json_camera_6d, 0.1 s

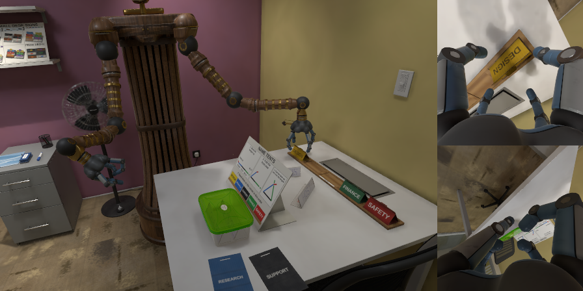R -480 176 1243, 68 61 41, 69 -72 -9, 14, tips 0 0 179, 34 0 132, 0 34 132, -34 0 132. L 533 -2 1654, 11 89 44, -31 -39 87, 133, tips 0 76 179, 75 0 179, 0 -76 179, -76 0 179. Base. Camera 814, -5 -91 -42
{"right": {"position": [-0.480, 0.176, 1.243], "rotation": [-0.244, -0.346, 0.906, 0.693, -0.716, -0.086], "gripper": 0.014, "thumb": [0.000, 0.000, 0.179], "index": [0.034, 0.000, 0.132], "middle": [0.000, 0.034, 0.132], "ring": [-0.034, 0.000, 0.132]}, "left": {"position": [0.533, -0.002, 1.654], "rotation": [-0.944, 0.228, -0.239, -0.313, -0.388, 0.867], "gripper": 0.133, "thumb": [0.000, 0.076, 0.179], "index": [0.075, 0.000, 0.179], "middle": [0.000, -0.076, 0.179], "ring": [-0.076, 0.000, 0.179]}, "base": [0.000, 0.000, 0.000]}

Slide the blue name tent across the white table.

{"right": {"position": [-0.480, 0.176, 1.243], "rotation": [-0.244, -0.346, 0.906, 0.692, -0.717, -0.087], "gripper": 0.014, "thumb": [0.000, 0.000, 0.179], "index": [0.035, 0.000, 0.132], "middle": [0.000, 0.034, 0.132], "ring": [-0.034, 0.000, 0.132]}, "left": {"position": [0.531, -0.038, 1.637], "rotation": [-0.944, 0.225, -0.240, -0.313, -0.390, 0.866], "gripper": 0.132, "thumb": [0.000, 0.076, 0.179], "index": [0.076, 0.000, 0.179], "middle": [0.000, -0.077, 0.179], "ring": [-0.076, 0.000, 0.179]}, "base": [0.000, 0.000, 0.000]}
